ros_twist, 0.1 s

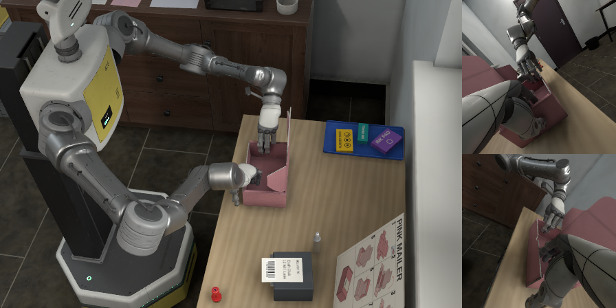R 544 -82 807, 0 0 -100, 32 95 0, 80, tips 11 3 134, 26 98 136, 7 99 135, -11 99 132. L 582 128 781, 3 -28 -96, -5 96 -28, 7, tips 18 -45 132, 24 -73 134, 5 -63 139, -11 -47 61. Base. Camera 806 -1146 2259, -17 63 -76, 98 19 -6

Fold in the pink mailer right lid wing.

right_twist: {linear: {x: 0.000, y: 0.000, z: 0.000}, angular: {x: 0.00, y: 0.00, z: 0.00}}
right_gripper: {position: 0.080}
right_thumb: {thumb_x: 0.000, thumb_y: 0.000, thumb_z: 0.000}
right_index: {index_x: 0.000, index_y: 0.000, index_z: 0.000}
right_middle: {middle_x: 0.000, middle_y: 0.000, middle_z: 0.000}
right_ring: {ring_x: 0.000, ring_y: 0.000, ring_z: 0.000}
left_twist: {linear: {x: 0.001, y: 0.000, z: 0.015}, angular: {x: 0.00, y: 0.00, z: 0.00}}
left_gripper: {position: 0.007}
left_thumb: {thumb_x: -0.005, thumb_y: 0.045, thumb_z: 0.015}
left_index: {index_x: 0.001, index_y: -0.010, index_z: 0.004}
left_middle: {middle_x: -0.003, middle_y: -0.052, middle_z: 0.021}
left_ring: {ring_x: 0.000, ring_y: 0.000, ring_z: 0.000}
cmd_vel: {linear: {x: 0.000, y: 0.000}, angular: {z: 0.00}}
